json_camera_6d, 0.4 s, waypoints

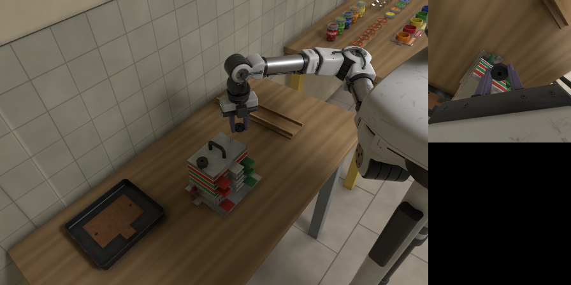R 83 -51 1056, 7 71 70, 97 -20 10, 32. Base. Camera 856, -7 -71 -70
{"arm": {"position": [0.083, -0.051, 1.056], "rotation": [-0.210, -0.676, 0.706, 0.975, -0.198, 0.101], "gripper": 0.032}, "base": [0.000, 0.000, 0.000]}

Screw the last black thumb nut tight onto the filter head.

{"arm": {"position": [0.068, -0.054, 1.013], "rotation": [-0.750, -0.423, 0.508, 0.657, -0.560, 0.505], "gripper": 0.022}, "base": [0.000, 0.000, 0.000]}
